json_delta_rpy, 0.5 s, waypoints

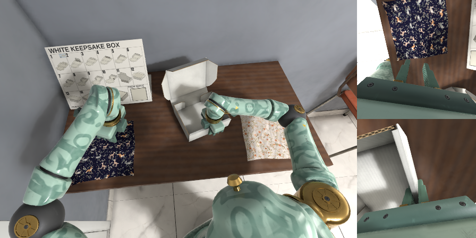R 533 -185 27, 0 0 -100, -100 7 0, 9. L 620 178 186, 8 15 -98, 75 -66 -4, 33. Base. Camera 270 90 764, 45 -21 -87, -46 -89 -2

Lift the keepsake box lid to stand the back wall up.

{"right": {"position": {"x": 13.2, "y": 12.8, "z": -2.0}, "rotation": {"roll": 0.0, "pitch": -0.1, "yaw": -14.1}, "grip": 0.06}, "left": {"position": {"x": 21.0, "y": 9.9, "z": -19.3}, "rotation": {"roll": 0.7, "pitch": -2.5, "yaw": 9.2}, "grip": 0.33}, "base": {"forward": -0.2, "left": -0.3, "turn_left": 0.0}}
